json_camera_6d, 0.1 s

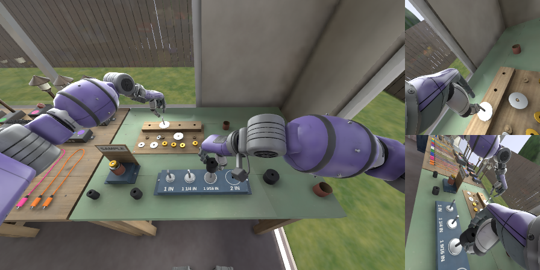R 32 93 442, 0 67 74, -77 -47 43, 33, tips 15 22 124, 24 70 126, 6 71 125, -10 43 56. L -198 -107 643, 3 64 77, -52 67 -54, 8, tips 15 -31 124, 16 -63 125, 6 -44 74, -10 -40 66. Base. Head 0 48. Camera 529, 0 -67 -74
{"right": {"position": [0.032, 0.093, 0.442], "rotation": [-0.640, 0.573, -0.512, -0.769, -0.474, 0.430], "gripper": 0.033, "thumb": [0.015, 0.022, 0.124], "index": [0.024, 0.070, 0.126], "middle": [0.006, 0.071, 0.125], "ring": [-0.010, 0.043, 0.056]}, "left": {"position": [-0.198, -0.107, 0.643], "rotation": [0.855, 0.378, -0.355, -0.517, 0.667, -0.536], "gripper": 0.008, "thumb": [0.015, -0.031, 0.124], "index": [0.016, -0.063, 0.125], "middle": [0.006, -0.044, 0.074], "ring": [-0.010, -0.040, 0.066]}, "base": [0.000, 0.000, 0.000], "head": [-0.001, 0.837]}

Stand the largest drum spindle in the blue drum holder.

{"right": {"position": [0.032, 0.097, 0.444], "rotation": [-0.639, 0.573, -0.513, -0.769, -0.473, 0.430], "gripper": 0.018, "thumb": [0.016, 0.035, 0.121], "index": [0.023, 0.063, 0.124], "middle": [0.006, 0.065, 0.123], "ring": [-0.010, 0.042, 0.056]}, "left": {"position": [-0.204, -0.111, 0.654], "rotation": [0.863, 0.376, -0.337, -0.504, 0.675, -0.539], "gripper": 0.008, "thumb": [0.015, -0.031, 0.124], "index": [0.015, -0.063, 0.125], "middle": [0.006, -0.044, 0.074], "ring": [-0.010, -0.040, 0.066]}, "base": [0.000, 0.000, 0.000], "head": [-0.001, 0.837]}
